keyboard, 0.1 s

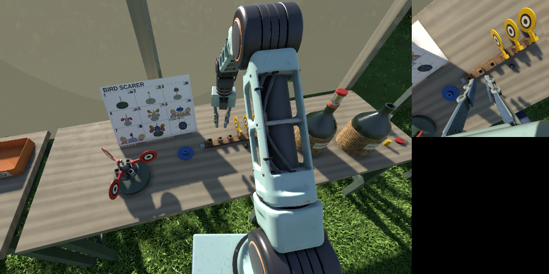R 71 619 593, 0 100 0, 100 0 -6, 26. Base. Camera 771, 0 77 63, 100 0 0

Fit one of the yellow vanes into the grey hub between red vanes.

> d20 f7 w10 q3
